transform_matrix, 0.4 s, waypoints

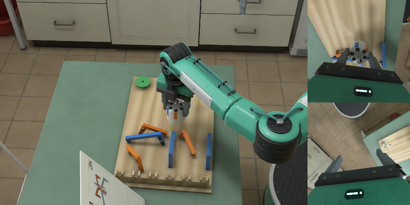R 498 20 1118, 0 0 -100, 0 100 0, 110. L 580 444 963, -1 1 -100, -100 3 1, 60. Camera 193 1358 2032, 31 -62 -72, -91 -42 -3
right matrix: -1.000 0.000 -0.002 0.498 0.000 1.000 -0.002 0.020 0.002 -0.002 -1.000 1.118; gripper: 0.110
left matrix: -0.031 -0.999 -0.007 0.580 -1.000 0.031 0.006 0.444 -0.006 0.007 -1.000 0.963; gripper: 0.060

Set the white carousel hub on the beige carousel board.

right matrix: -1.000 0.000 -0.002 0.497 0.000 1.000 -0.002 0.020 0.002 -0.002 -1.000 1.118
left matrix: 0.183 -0.983 -0.002 0.643 -0.983 -0.183 0.002 0.364 -0.003 0.002 -1.000 0.941; gripper: 0.050
